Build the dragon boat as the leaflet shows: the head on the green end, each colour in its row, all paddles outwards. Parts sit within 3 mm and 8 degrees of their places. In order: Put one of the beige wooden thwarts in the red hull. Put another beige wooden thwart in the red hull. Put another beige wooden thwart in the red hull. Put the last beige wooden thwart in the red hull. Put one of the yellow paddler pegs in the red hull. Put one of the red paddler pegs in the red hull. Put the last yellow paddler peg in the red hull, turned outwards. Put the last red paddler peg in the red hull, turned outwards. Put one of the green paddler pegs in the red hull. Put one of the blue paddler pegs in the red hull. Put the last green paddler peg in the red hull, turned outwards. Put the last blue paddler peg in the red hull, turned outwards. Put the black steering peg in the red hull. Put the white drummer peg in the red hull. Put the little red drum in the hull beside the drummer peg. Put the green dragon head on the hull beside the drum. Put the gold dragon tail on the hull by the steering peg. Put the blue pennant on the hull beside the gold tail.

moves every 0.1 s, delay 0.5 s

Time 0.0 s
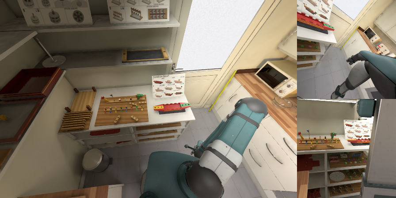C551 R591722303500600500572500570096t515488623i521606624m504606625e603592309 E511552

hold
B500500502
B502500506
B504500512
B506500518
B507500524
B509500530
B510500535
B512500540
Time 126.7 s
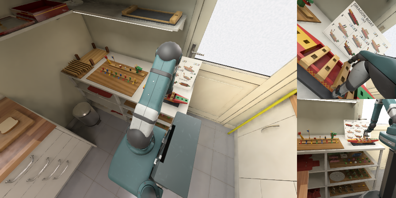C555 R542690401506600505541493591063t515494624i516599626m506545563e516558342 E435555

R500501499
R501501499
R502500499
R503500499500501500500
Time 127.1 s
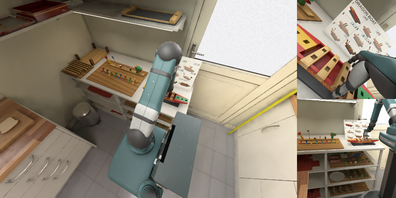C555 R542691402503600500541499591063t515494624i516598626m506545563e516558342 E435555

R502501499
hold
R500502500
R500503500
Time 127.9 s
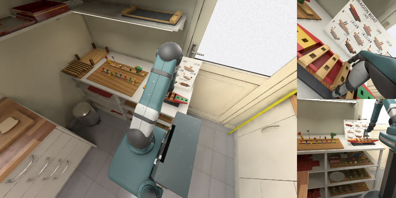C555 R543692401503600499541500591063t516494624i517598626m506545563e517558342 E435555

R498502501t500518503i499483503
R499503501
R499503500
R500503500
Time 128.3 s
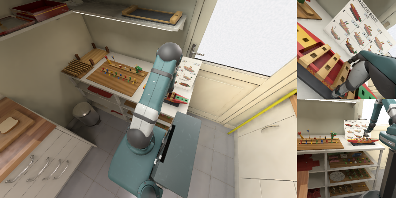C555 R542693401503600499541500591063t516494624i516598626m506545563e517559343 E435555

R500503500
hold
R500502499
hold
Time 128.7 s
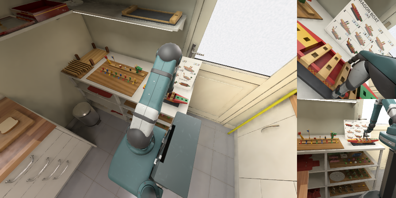C555 R542694402503600499541500591064t515493624i515599626m506545563e517560343 E435555

hold
R500500500
hold
hold
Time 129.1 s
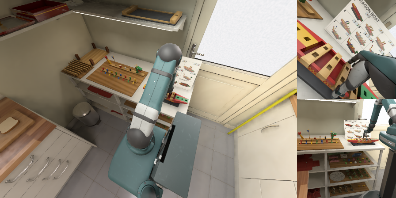C555 R542694402503600499541500591064t516492624i515599626m506545563e517560344 E435555

hold
R500500500
hold
hold
hold
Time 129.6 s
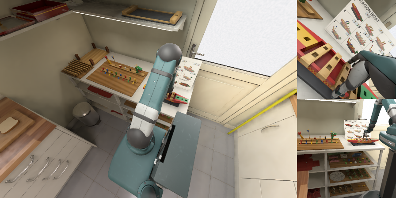C555 R542694402503600499541500591064t516492624i515598626m506545563e517560344 E435555

Rt499516502i501486502
Rt499507501i500494501
Rt500499500i500501500
R500494500t500498500i500502500
R499488500
R496482501500499500500
R493480503500498500500i500501500m500499505
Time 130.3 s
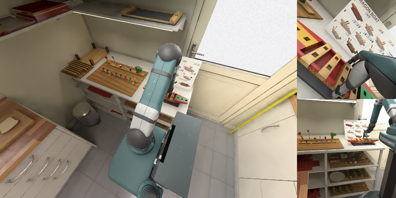C555 R542694402503600499541500591064t516493624i515598626m506545563e517560344 E435555

R494485504i500503499m500498507
Ri500503499m500499509
Ri500503499
R500500500m500501504
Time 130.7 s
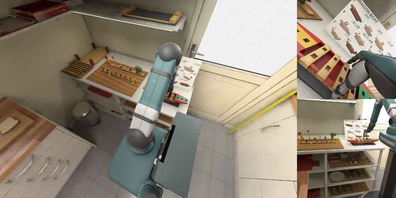C555 R542691402503600499541500591066t515491624i515599626m506545563e516557341 E435555

R499500500t500504500i500497500m500500503
R487498508500497500500t500513501i500486501
R472496518500493500500t500513500i500486500
R461497524500491500500t500511500i500488500
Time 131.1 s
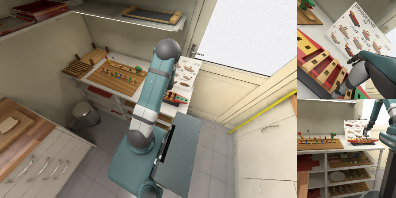C555 R540685403503600499539499592067t516491624i515601625m506543571e514554339 E435555

R456498527500490500500t500510500i500489500
R455499528500490501500t500512500i500488500
R453500528500490501500t500511500i500488500
R452500529500490501500t500509500i500493500
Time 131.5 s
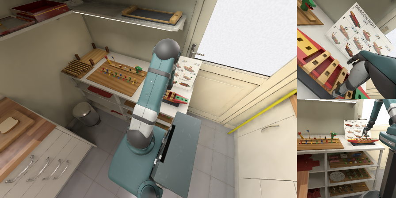C555 R536685405503600500536499593054t516499625i515593626m506543574e511554341 E435555

R452500529500490500500t500509500i500495500
R453500528500491501500t500504499i501493499m500500499
R453500528501491501500t500501500i500497500
R453500527501491501500t500508498i500492498
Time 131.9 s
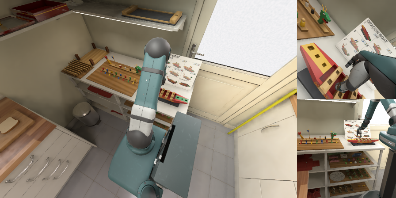C555 R518684417502600499522500598032t516513625i515577625m506543575e502556345 E435555

R453500527500492501500t501521494i502481494m500500497
R453500527500492501500t500502500i500499500m500500501
R454499528501492500500t499494502i499509502
R454499528501493501500
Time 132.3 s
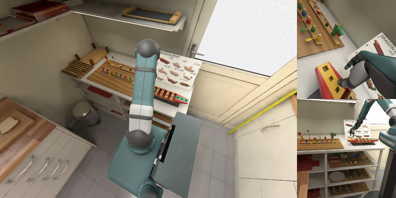C555 R498684429502600499507500600019t516522624i516569625m506543574e493560350 E435555

R453500527500493501500i499506501
R453501527500493501500t500498500
R454502527501494501500
R456504526501494501500
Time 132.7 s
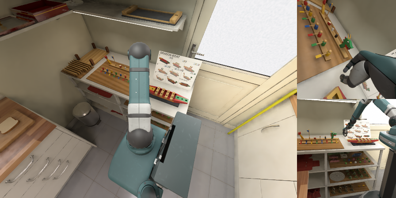C555 R479684441502600500495501600005t516532623i516561623m507543573e484566355 E435555

R458506525501495501500
R465506521501496501500
R472506516500497500500
R480504511500498500500
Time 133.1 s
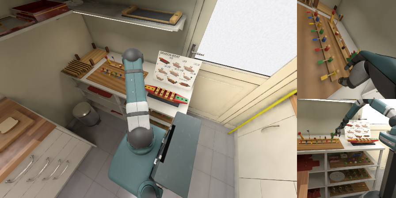C555 R459685454501600499484501599017t515524624i515570625m507543575e476576360 E435555

R488503507501499500500
R494501504
hold
hold
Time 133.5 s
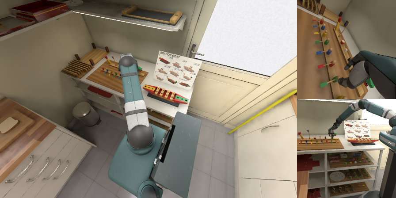C555 R443687464500600500477501597018t515524624i515570625m507543575e469589363 E435555

hold
R500500500500500500500 B502500500
B511500500
B524500500
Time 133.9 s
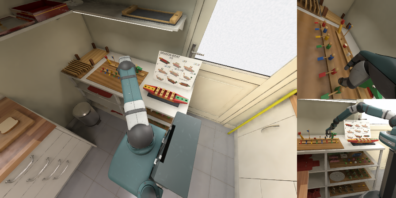C555 R438688467500600500476500597018t515524624i515570625m507543575e468593364 E435555

B538500500
B549500500
B556500500
B559500501
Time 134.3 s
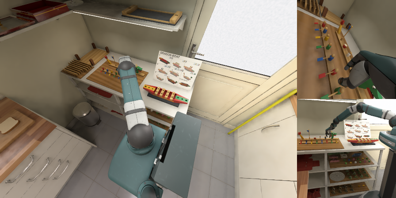C555 R438688467500600500476500597018t515524624i515570625m507543575e466593365 E435555

B559500501
B555500500
B547500500
R501499499 B536500500
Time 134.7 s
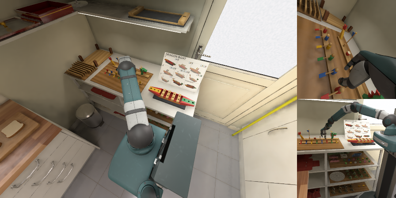C555 R438688467500600500476500597018t515524624i515570625m507543575e468593364 E435555

B523500500
hold
hold
hold
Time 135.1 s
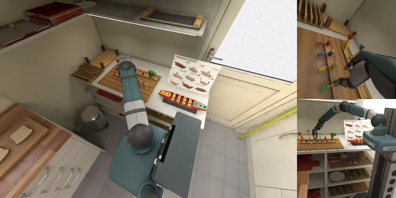C555 R439688466500600500476500597018t515524624i515570625m507543575e468593364 E435555

hold
hold
hold
hold
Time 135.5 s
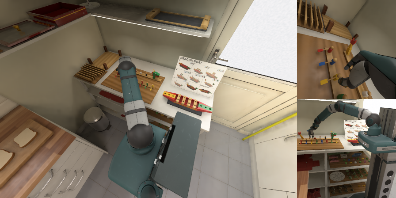C555 R438688466500600500476500597018t515524624i515570625m507543575e468593364 E435555

hold
R500501500
R500508499
R500515499
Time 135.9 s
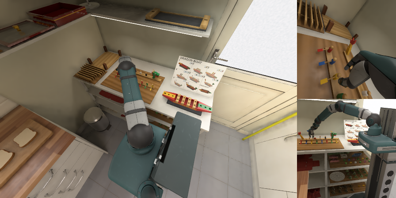C555 R438688466500600500476500597018t515524624i515570625m507543575e468593364 E435555

R499520499
R499522499
R500517500
R500511500
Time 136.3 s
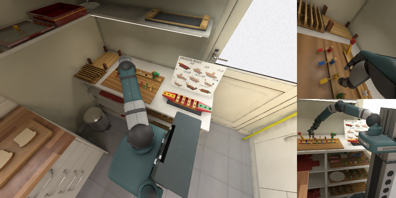C555 R438689466500600500476500597018t515524624i515570625m507543575e467594365 E435555

hold
R500501500
hold
R500500500
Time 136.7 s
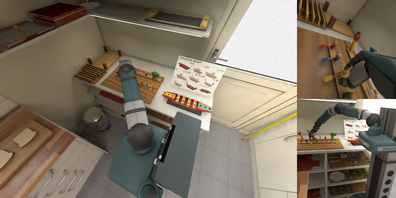C555 R438698466500600500476500597018t515524624i515570625m507543575e467600365 E435555

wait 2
R499500500t500505500i500496500
hold
Rt500505500i500495500
Rt500504500i500495500
R500500500t500504500i500495500
Ri500495500
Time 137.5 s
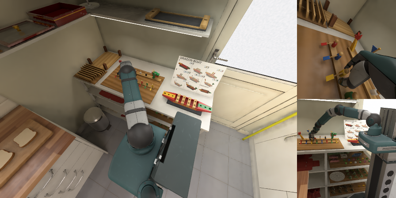C555 R438699466500600500476500597018t515524624i515570625m507543575e467601366 E435555

Rt500501500i500499500
Rt501503499i501496499m500500499
R500499500t501507498i501493498m500500497
R500495500i501492498
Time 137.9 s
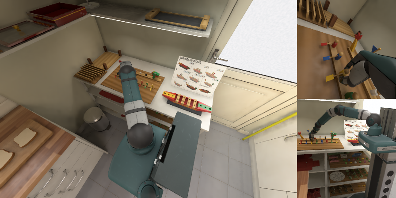C555 R438699466500600500476500597008t515530624i515564625m507543575e467601366 E435555

R500489500t500507498m500500497
R500483499i501492498m500500497
R500480495m500500497
R502476484m500500497
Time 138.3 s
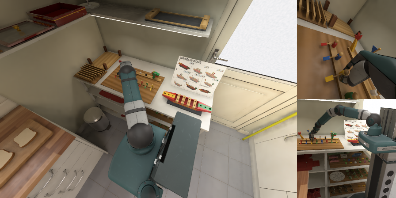C555 R438699466500600500476500597006t515532624i516562626m507543573e467601366 E435555

R504473472
R504474465m500500497
R504479463499499500500
R504484468m500500497
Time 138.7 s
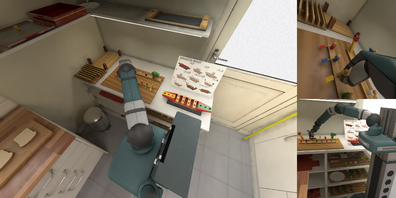C555 R438693465500600500476500597006t515532624i515561626m507543570e467595365 E435555

R504487475
R502491483m500501498
R501495490
R500498495
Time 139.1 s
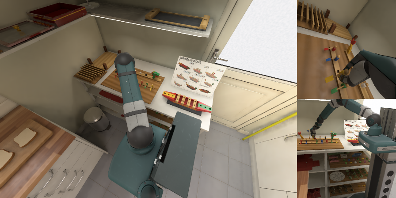C555 R439682452500600500475499597006t515532624i515561626m507544566e468575358 E435555

hold
R500500500
hold
hold
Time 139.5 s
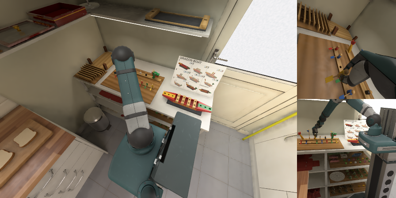C555 R441678444500600500475500597006t515532624i515561626m507544564e469567353 E435555

B497500500
B490500500
B483500500
B477500500
B470500500
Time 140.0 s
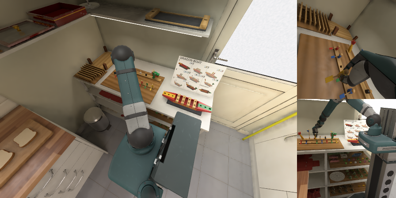C555 R441678443500600499475500597006t515532624i515561626m507545564e469567353 E435555

B463500500
B458500499
B453500499
B448500499
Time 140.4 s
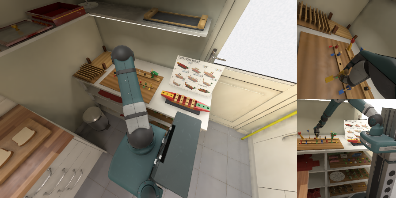C555 R441678443500600499475501597006t515532624i515561626m507545564e469567353 E435555

B442500500
B438500500
B435500500
B432500499
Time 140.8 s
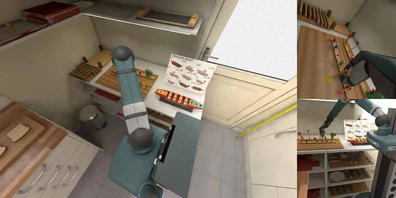C555 R441678443500600499475501597006t515532624i515561626m507545564e469567353 E435555

B431500499
B429500499
B428500500
B428500500
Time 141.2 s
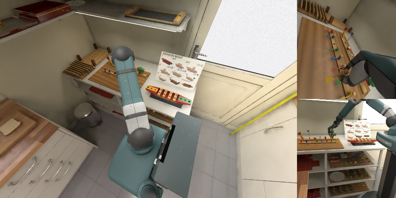C555 R441678443500600499475501597006t515532624i515561626m507545564e469567353 E435555

B428500499
B429500499
B431500499
B434500500
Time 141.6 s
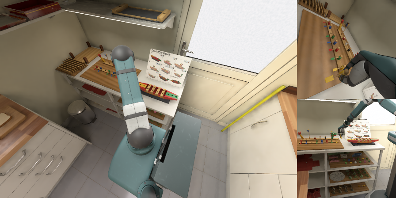C555 R441678443500600499475501597006t515532624i515561626m507545564e469567353 E435555

B437500500
B441500500
B444500499
B449500499
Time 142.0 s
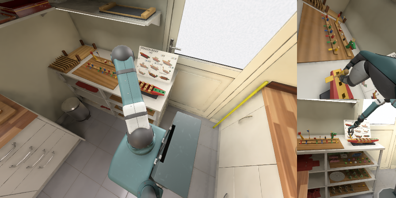C555 R440678443500600499475500597006t515532624i515561626m507545564e469567353 E435555

B455500500
B461500500
B466500500
B472500500
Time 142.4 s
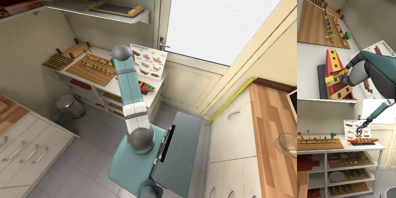C555 R440678443500600499475500597006t515532624i515561626m507545564e469567353 E435555

B479500500
B486500500
B493500500
hold
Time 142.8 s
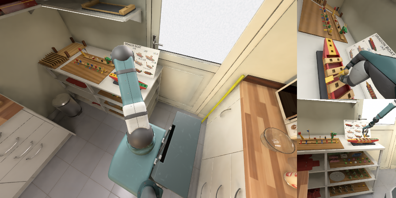C555 R441678443500600499475500597006t515532624i515561626m507545564e469567353 E435555

hold
hold
hold
R496502502499500500500
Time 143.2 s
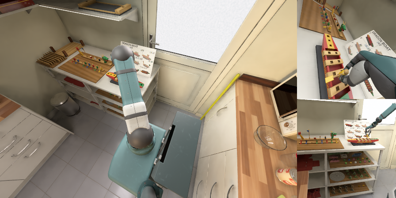C555 R440678443500600499475500597006t515532624i515561626m507545564e469567353 E435555

R491505505497501501500
R490508505497501501500
R492509504498501500500t502507498m500501499
R496509502499500500500
